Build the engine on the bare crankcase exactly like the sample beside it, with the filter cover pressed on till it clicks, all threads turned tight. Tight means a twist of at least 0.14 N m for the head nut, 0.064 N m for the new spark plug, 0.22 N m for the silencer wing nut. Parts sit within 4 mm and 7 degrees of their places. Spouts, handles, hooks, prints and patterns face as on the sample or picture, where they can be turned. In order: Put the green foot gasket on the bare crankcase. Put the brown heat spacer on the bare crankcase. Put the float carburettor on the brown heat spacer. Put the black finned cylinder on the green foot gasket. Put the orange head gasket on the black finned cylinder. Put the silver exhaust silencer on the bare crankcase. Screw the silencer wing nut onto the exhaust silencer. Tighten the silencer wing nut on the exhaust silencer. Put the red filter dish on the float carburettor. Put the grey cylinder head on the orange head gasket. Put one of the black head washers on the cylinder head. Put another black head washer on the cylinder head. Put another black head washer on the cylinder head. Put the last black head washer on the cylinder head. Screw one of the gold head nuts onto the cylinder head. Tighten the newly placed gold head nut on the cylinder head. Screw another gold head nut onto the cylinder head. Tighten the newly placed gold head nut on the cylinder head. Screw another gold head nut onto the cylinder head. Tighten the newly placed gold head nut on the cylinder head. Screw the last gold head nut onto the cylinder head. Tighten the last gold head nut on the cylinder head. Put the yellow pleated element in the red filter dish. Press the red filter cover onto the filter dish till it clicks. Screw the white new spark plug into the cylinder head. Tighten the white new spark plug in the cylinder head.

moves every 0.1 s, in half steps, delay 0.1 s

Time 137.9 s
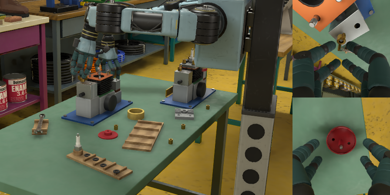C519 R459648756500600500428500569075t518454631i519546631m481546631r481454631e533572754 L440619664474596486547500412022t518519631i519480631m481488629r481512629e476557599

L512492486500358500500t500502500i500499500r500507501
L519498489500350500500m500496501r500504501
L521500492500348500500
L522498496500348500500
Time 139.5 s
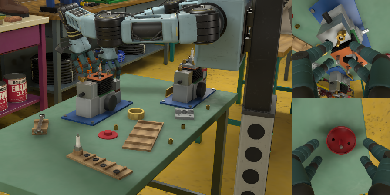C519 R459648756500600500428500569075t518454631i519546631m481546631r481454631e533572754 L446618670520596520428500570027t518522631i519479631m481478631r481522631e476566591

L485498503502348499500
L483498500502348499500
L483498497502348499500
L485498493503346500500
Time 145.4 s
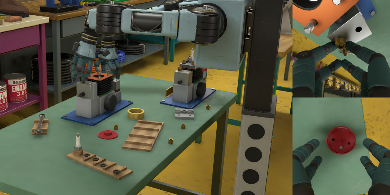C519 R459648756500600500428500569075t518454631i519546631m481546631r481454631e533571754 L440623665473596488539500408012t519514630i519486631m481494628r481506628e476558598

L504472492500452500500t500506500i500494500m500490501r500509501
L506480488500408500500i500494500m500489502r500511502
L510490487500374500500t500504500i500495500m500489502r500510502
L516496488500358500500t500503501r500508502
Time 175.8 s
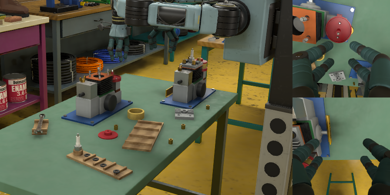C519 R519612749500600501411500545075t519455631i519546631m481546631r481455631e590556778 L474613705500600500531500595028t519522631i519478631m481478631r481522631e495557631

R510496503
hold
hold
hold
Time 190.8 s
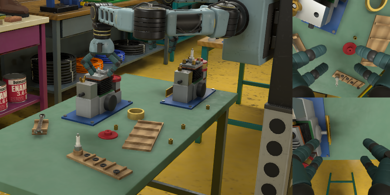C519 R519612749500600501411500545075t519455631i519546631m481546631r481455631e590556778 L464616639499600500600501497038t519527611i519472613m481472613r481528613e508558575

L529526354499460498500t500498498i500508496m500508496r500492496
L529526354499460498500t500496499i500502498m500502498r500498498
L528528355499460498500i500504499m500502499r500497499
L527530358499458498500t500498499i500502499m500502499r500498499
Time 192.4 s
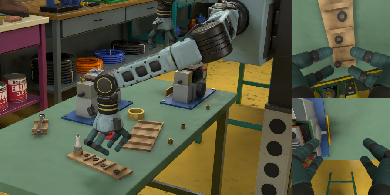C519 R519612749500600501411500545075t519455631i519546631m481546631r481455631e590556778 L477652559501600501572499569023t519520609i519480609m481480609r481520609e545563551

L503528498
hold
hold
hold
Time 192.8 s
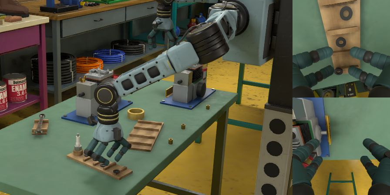C519 R519612749500600501411500545075t519455631i519546631m481546631r481455631e590556778 L477658558500600500572500570023t519520609i519480609m481480609r481520609e543564552

hold
hold
L501498502
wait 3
L501504502
L501512502
L501522502
L500526500
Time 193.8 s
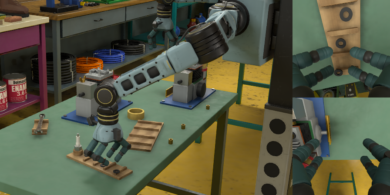C519 R519612749500600501411500545075t519455631i519546631m481546631r481455631e590556778 L477658558500600500572500570023t519520609i519480609m481480609r481520609e542564552

L500524500
L501520502
hold
hold
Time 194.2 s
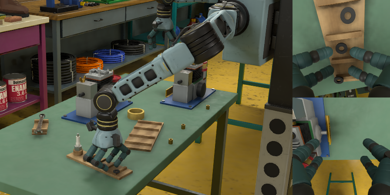C519 R519612749500600501411500545075t519455631i519546631m481546631r481455631e590556778 L476663558500600500572500570023t519520609i519480609m481480609r481520609e539564553

L503500500
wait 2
Lt500495500i500505500m500505500r500495500
hold
Lt500495500
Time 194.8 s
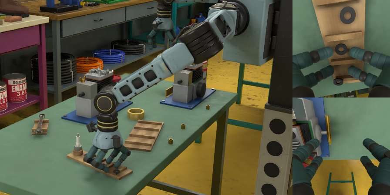C519 R519612749500600501411500545075t519455631i519546631m481546631r481455631e590556778 L477663558500600500572500570017t519516609i519483609m481483609r481517609e539564553

Lt500495500i500505500m500505500r500495500
Lt500495500i500505500m500505500r500495500
Lt500495500r500495500
Lt500501500i500499500m500505500r500495500
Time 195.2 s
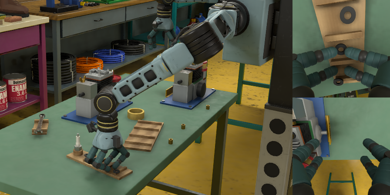C519 R519612749500600501411500545075t519455631i519546631m481546631r481455631e590556778 L477663558500600500572500570009t519512609i519487609m481487609r481512609e539564553

Lm500505500r500495500
Lm500505500r500495500
Lm500505500r500495500
Lt500499500i500501500m500500499r500500499
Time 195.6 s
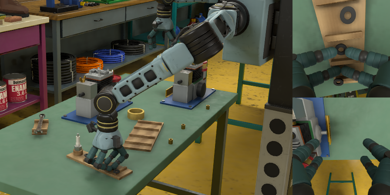C519 R519612749500600501411500545075t519455631i519546631m481546631r481455631e590556778 L476664558500600500572500570011t519513609i519486608m481493609r481507609e539564553

Lt500497499i500504498m500502498r500498498
L501496502i500505498
L501490502m500503498r500497498
L503480500t500498499
L503468500
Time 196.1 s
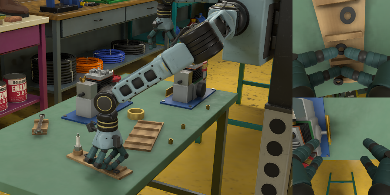C519 R519612749500600501411500545075t519455631i519546631m481546631r481455631e590556778 L476663558500600500572500570008t519512608i519488608m481493608r481506608e540564553

L501450512500504500500
L497430532500508500500
L491418562500516500500
L484416593500526500500
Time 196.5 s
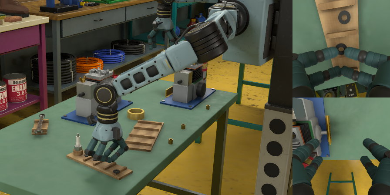C519 R519612749500600501411500545075t519455631i519546631m481546631r481455631e590556778 L476656560500600500573500568007t519512608i519488608m481493608r481506608e543563552

L481422619500532500500
L477430637500538500500
L475440645500540500500
L476446647500540500500
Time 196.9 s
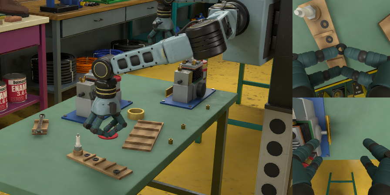C519 R519612749500600501411500545075t519455631i519546631m481546631r481455631e590556778 L473643577500600500583500555007t519512608i519488608m481493608r481506608e541561552

L476450647502540499500
L476452647502540499500
L475454648502540499500
L476454649500540500500
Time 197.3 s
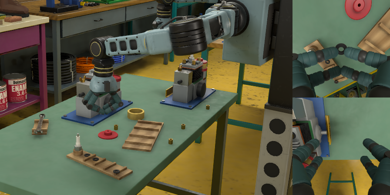C519 R519612749500600501411500545075t519455631i519546631m481546631r481455631e590556778 L469634602500600500594500534007t519512608i519488608m481493608r481506608e529561557

L476452649501540502500e407488573
Re500496497 L476452649501540502500e409482582
L475452648503540500500
L475452648501540502500
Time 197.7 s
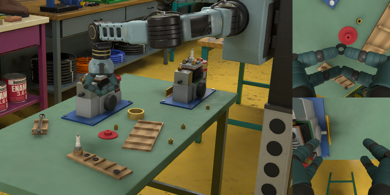C519 R519612749500600501411500545075t519455631i519546631m481546631r481455631e590555778 L465627627500600499599500512007t519512608i519488608m481493608r481506608e513559569

L476454647500540500500
L476458647500540500500
L478470638501538502500
L482488620503534500500
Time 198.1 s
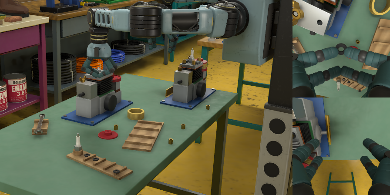C519 R519612749500600501411500545075t519455631i519546631m481546631r481455631e590555778 L460619652500600499599499488007t519512608i519488608m481493608r481506608e501556587

L487508589501526502500
L493522555
L498524524
L500516507
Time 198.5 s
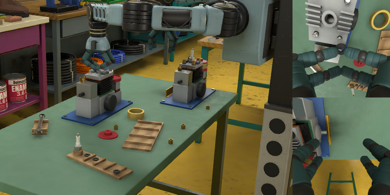C519 R519612749500600501411500545075t519455631i519546631m481546631r481455631e590555778 L457620669500600499596499472007t519512608i519488608m481493608r481506608e495557603

hold
hold
hold
hold
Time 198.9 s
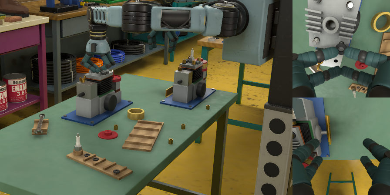C519 R519612749500600501411500545075t519455631i519546631m481546631r481455631e590555778 L457621670500600499596500472007t519512608i519488608m481493608r481506608e495557604

hold
hold
L503498498
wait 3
L502504499502502499500
L502508499
L503510498
L503510498
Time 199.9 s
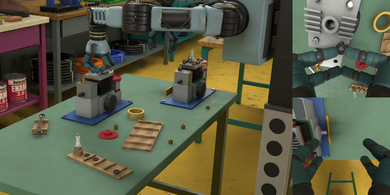C519 R519612749500600501411500545075t519455631i519546631m481546631r481455631e590555778 L457622670500600500596500471007t519512608i519488608m481493608r481506608e495557603

L503510500
L503510500
hold
hold
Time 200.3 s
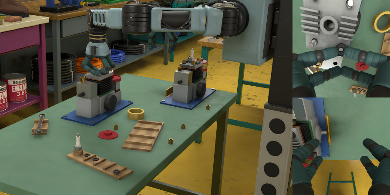C519 R519612749500600501411500545075t519455631i519546631m481546631r481455631e590555778 L457624670501600500596499471007t519512608i519488608m481493608r481506608e495558603

hold
hold
L502502499
L502504499
L503508500
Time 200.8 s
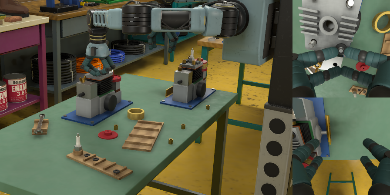C519 R519612749500600501411500545075t519455631i519546631m481546631r481455631e590555778 L457625669501600500596500471007t519512608i519488608m481493608r481506608e495558603

L503508500
hold
hold
hold
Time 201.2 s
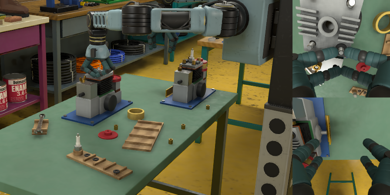C519 R519612749500600501411500545075t519455631i519546631m481546631r481455631e590555778 L457626670501600500596500471007t519512608i519488608m481493608r481506608e495559604

hold
Lt500499500i500502499m500501499r500499499
Lt500501500i500501500m500499500r500499500
Lt500502500i500498500m500498500r500502500
Lt500505500i500495500m500496500r500505500
Lt500505500i500492500m500491500r500511500
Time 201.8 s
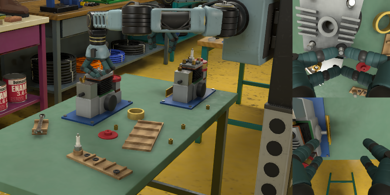C519 R519612749500600501411500545075t519455631i519546631m481546631r481455631e590555778 L457626670501600500596500471008t519512609i519488608m481492608r481506608e495559604

Li500496500m500491500
Lm500493501
Li500500501r500504501
L502492499
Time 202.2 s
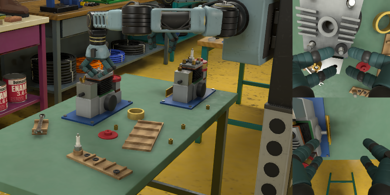C519 R519612749500600501411500545075t519455631i519546631m481546631r481455631e590555778 L457626670501600500596500471019t519517609i519482608m481484609r481516608e495559604

L502480499t500501500m500499500
L503470500e501482502
L503464500
L503468500
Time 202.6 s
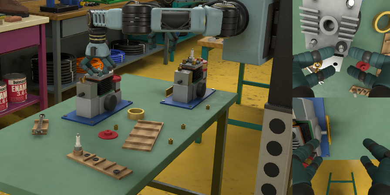C519 R519612749500600501411500545075t519455631i519546631m481546631r481455631e590555778 L457624670501600500596500471019t519518609i519482609m481482609r481518609e495558603

R503498500
hold
hold
hold
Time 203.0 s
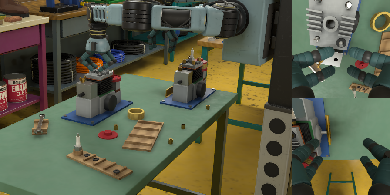C519 R519612749500600501411500545075t519455631i519546631m481546631r481455631e590555778 L457620670501600500596500471020t519518609i519482609m481482609r481518609e495556603

L504490492500496500500t500502500i500498500m500498500r500502500
L506484481500492500500
L510486450500482500500
L515496419500470500500
L518510387500458500500
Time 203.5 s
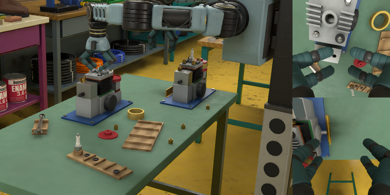C519 R519612750500600501411500545075t519455631i519546631m481546631r481455631e590555778 L458618665500600500597500477023t519520609i519481609m481480609r481520609e497555597

L522520365500450500500
L524528353500446500500
L526530349500444500500
L526532349499442498500
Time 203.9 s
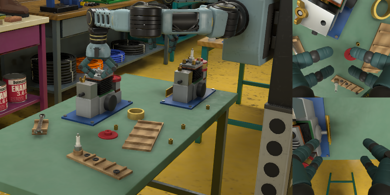C519 R519612749500600501411500545075t519455631i519546631m481546631r481455631e590555778 L460621646500600501600500501024t519520609i519480609m481480609r481520609e503557582

L526530349497442500500
L526532349497442500500
L526532349497444500500
L524536351499444498500
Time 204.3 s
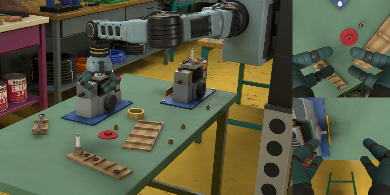C519 R519612749500600501411500545075t519455631i519546631m481546631r481455631e590555778 L464626621500600501594500534024t519520609i519480609m481480609r481520609e517560566

L524540351499444498500
L525548355500444500500
Re497500500 L524556358498446501500e565508470
L523568363497450500500
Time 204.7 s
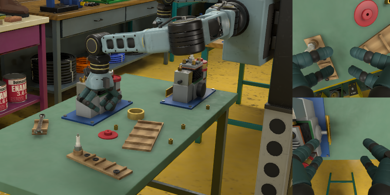C519 R519612749500600501411500545075t519455631i519546631m481546631r481455631e590555778 L467633595500600501578499563024t519520609i519480609m481480609r481520609e531561556

L522580375497454500500
L520588399497462500500
L514588428498472501500
L508572457498484501500
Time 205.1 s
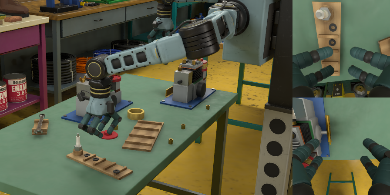C519 R519612749500600501411500545075t519455631i519546631m481546631r481455631e590555778 L470648572501600501556499583024t519520609i519480609m481480609r481520609e537562554

L505552479
L502530493
hold
hold
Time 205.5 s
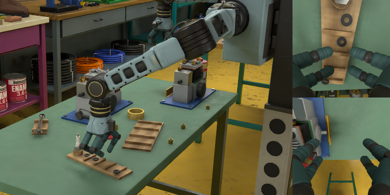C519 R519612749500600501411500545075t519455631i519546631m481546631r481455631e590555778 L470657568501600500552500586024t519520609i519480609m481480609r481520609e535562555

hold
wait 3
L502496503
hold
hold
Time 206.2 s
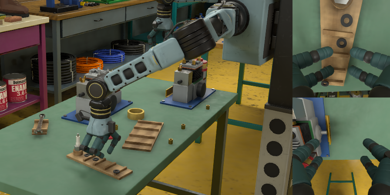C519 R519612749500600501411500545075t519455631i519546631m481546631r481455631e590555778 L470657568500600500552500585024t519520609i519480609m481480609r481520609e535562555

hold
L503506500
L503514500500498500500
L503522500
L503526500
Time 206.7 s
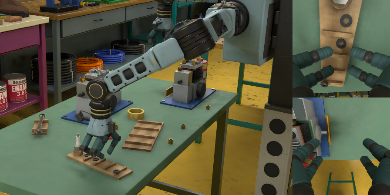C519 R519612749500600501411500545075t519455631i519546631m481546631r481455631e590555778 L470658569500600500552500586024t519520609i519480609m481480609r481520609e534562555

L503524500
L503520500
hold
hold
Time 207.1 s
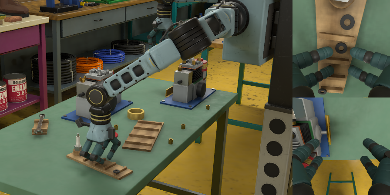C519 R519612749500600501411500545075t519455631i519546631m481546631r481455631e590555778 L470663568500600500551500586024t519520609i519480609m481480609r481520609e531563556

L501500502
hold
Li500499500
hold
L503500500t500495500i500505500m500505500r500495500
Li500505500
Lm500505500r500495500
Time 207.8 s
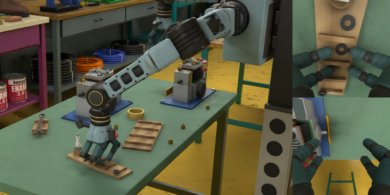C519 R519612749500600501411500545075t519455631i519546631m481546631r481455631e590555778 L470663569500600500551500586020t519518609i519482609m481482609r481518609e531563556

Lt500495500i500505500m500505500r500495500
Lt500495500i500505500m500505500r500495500
Lm500505500r500495500
Lt500501500i500499500m500505500r500495500
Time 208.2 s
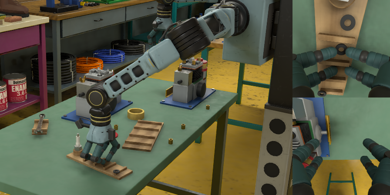C519 R519612749500600501411500545075t519455631i519546631m481546631r481455631e590555778 L470663568500600500551500586010t519513609i519487609m481487609r481513609e531563556

Lm500505500r500495500
Lm500505500r500495500
Lm500505500r500495500
Lt500499500i500502500m500501499r500499499
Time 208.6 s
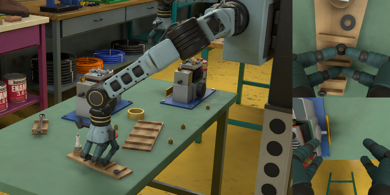C519 R519612749500600501411500545075t519455631i519546631m481546631r481455631e590555778 L470663568500600500551500586011t519514608i519486608m481493609r481507609e531563556

Lt500497499i500505498m500502497r500498497
L501496502m500502497r500498497
L501490502t500497499
L501478502
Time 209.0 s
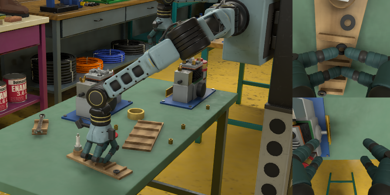C519 R519612749500600501411500545075t519455631i519546631m481546631r481455631e590555778 L470663569500600500551500586008t519512608i519488608m481494608r481506608e531563556

L503464500
L503444510501498502500
L500420527501492502500m500503499r500497499
L496404555500482500500
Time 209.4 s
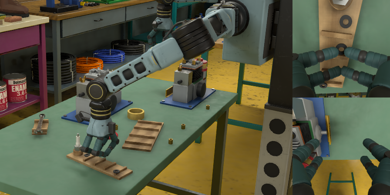C519 R519612749500600501411500545075t519455631i519546631m481546631r481455631e590555778 L470657569500600500551500586007t519512609i519488608m481494608r481506608e534562555

L493398588500472500500e506500498
L490404614500462500500e485504506
L487414631500456500500
L486426642500452500500
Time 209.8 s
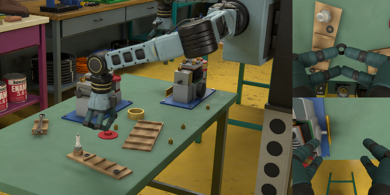C519 R519612749500600501411500545075t519455631i519546631m481546631r481455631e590555778 L469641584499600500536500593007t519512609i519488608m481494608r481506608e537561554

L486438649502450499500
L487446654502450499500
L487450654502450499500
L487454654502448499500
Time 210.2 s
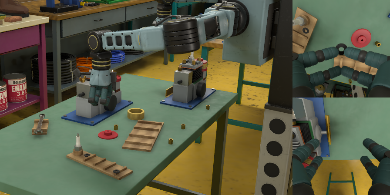C519 R519612749500600501411500545075t519455631i519546631m481546631r481455631e590555778 L466631609500600500508500600007t519512609i519488608m481494608r481506608e526561559

L486458657502448499500
Re499502498 L486460657500448500500e409482592
L486462657501448502500e415480600
L486462657501448502500e422476610
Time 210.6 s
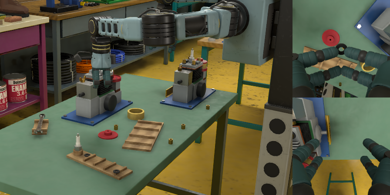C519 R519612749500600501411500545075t519455631i519546631m481546631r481455631e590556778 L464623638500600500475500597007t519512609i519488608m481494608r481506608e508558576

L486462657501448502500
L486462657503448500500
L486464657503448500500
L486470657501448502500
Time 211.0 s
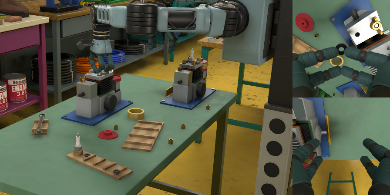C519 R519612749500600501411500545075t519455631i519546631m481546631r481455631e590556778 L461617664500600500447500585007t519512609i519488608m481494608r481506608e497555597

L488478658501448502500
L488494648501450502500
L489516627501458502500
L493532592501468502500
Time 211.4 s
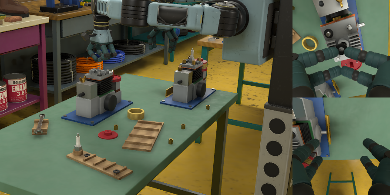C519 R519612749500600501411500545075t519455631i519546631m481546631r481455631e590556778 L459615687501600500427501568007t519512609i519488608m481494608r481506608e494554616

L496538552
L498534521
hold
hold
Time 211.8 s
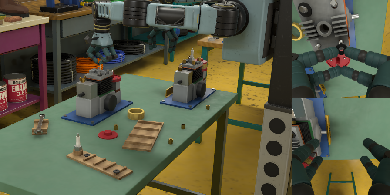C519 R519612750500600501411500545075t519455631i519546631m481546631r481455631e590556778 L458621697500600500420500560007t519512609i519488608m481494608r481506608e495557629

hold
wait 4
L502500496
hold
L502500496
